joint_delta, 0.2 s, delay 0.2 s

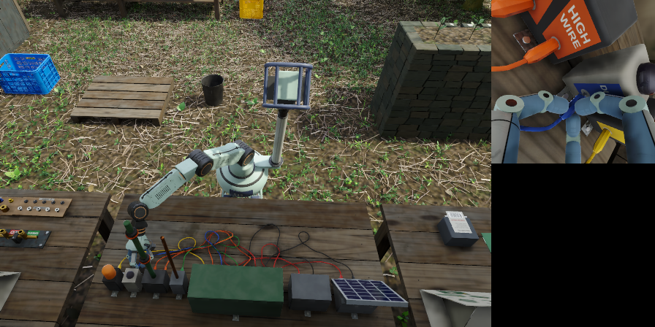R joints 41 41 47 43 52 4, 681 -410 40, 67 -1 -74, 36 -87 34, 10, tips 0 -15 132, 10 5 131, -12 7 133. Torso joints 26. Base. Camera 1264 72 1359, -67 -2 -74, -3 100 0

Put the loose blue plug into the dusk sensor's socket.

R524429705759394228506t500497500i504503500m497501500 B500500500
